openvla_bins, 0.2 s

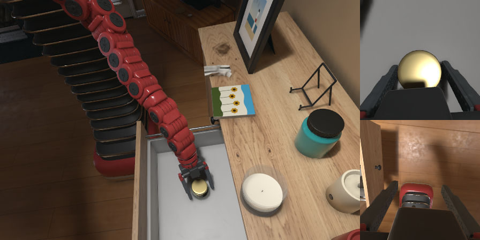R -449 142 445, 15 58 80, -98 16 7, 80. L 80 269 837, 33 86 40, -91 40 -11, 80. Camera 1435, -16 -58 -80

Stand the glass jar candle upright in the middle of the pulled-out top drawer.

128 128 128 128 128 128 255 125 118 115 128 129 128 255
